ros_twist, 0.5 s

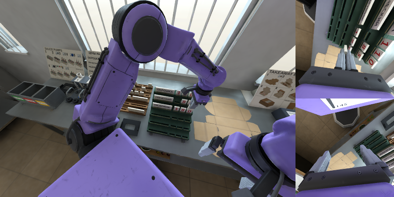R 257 -75 381, 0 0 -100, 0 100 0, 94. L 508 85 237, 0 1 -100, 77 64 0, 7. Base. Head 43 51. Camera 105 52 694, 46 43 -78, 68 -73 0

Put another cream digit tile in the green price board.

right_twist: {linear: {x: 0.000, y: 0.000, z: 0.000}, angular: {x: 0.00, y: 0.00, z: 0.00}}
right_gripper: {position: 0.094}
left_twist: {linear: {x: -0.005, y: -0.028, z: -0.147}, angular: {x: -0.01, y: -0.01, z: -0.21}}
left_gripper: {position: 0.000}
cmd_vel: {linear: {x: 0.000, y: 0.000}, angular: {z: 0.000}}
head: {pan: 0.00, tilt: 0.00}
